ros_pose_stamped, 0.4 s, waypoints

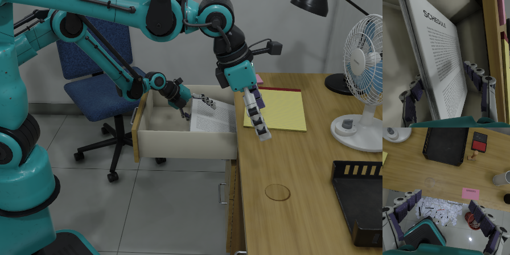R 438 -586 1044, 30 -30 -91, -71 -70 0, 114. L 804 -28 666, 66 -35 -67, 48 -48 73, 87. Camera -178 -1036 1519, 56 62 -55, 74 -67 -1
right_pose: {position: {x: 0.4381, y: -0.5856, z: 1.0435}, orientation: {x: 0.901, y: -0.375, z: 0.200, w: 0.083}}
right_gripper: {position: 0.1140}
left_pose: {position: {x: 0.8045, y: -0.0277, z: 0.6656}, orientation: {x: 0.825, y: 0.390, z: 0.242, w: 0.329}}
left_gripper: {position: 0.0874}

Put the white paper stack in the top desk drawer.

right_pose: {position: {x: 0.4379, y: -0.5858, z: 1.0435}, orientation: {x: 0.901, y: -0.375, z: 0.200, w: 0.083}}
left_pose: {position: {x: 0.8103, y: -0.0222, z: 0.6451}, orientation: {x: 0.837, y: 0.412, z: 0.279, w: 0.228}}
left_gripper: {position: 0.0904}
